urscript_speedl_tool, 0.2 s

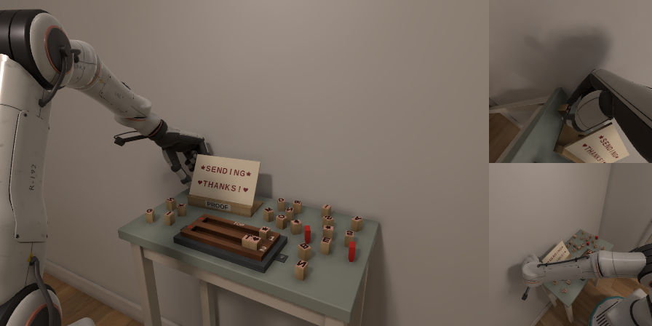R -167 383 925, 38 91 -16, 40 0 92, 8, tips 21 46 176, 22 88 178, 9 61 105, -14 57 93, -31 56 84. Base. Camera 1238, -1 33 94, 100 3 0

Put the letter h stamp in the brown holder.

speedl(in_tool([0.005, -0.001, 0.011, 0.00, 0.00, 0.00]), a=5)
rq_move(245)
set_thumb([0.000, 0.002, -0.004])
set_index([0.000, 0.000, 0.000])
set_middle([0.000, -0.001, -0.015])
set_ring([0.000, 0.000, -0.014])
set_little([0.004, 0.002, -0.014])
set_base([0.000, 0.000, 0.00])
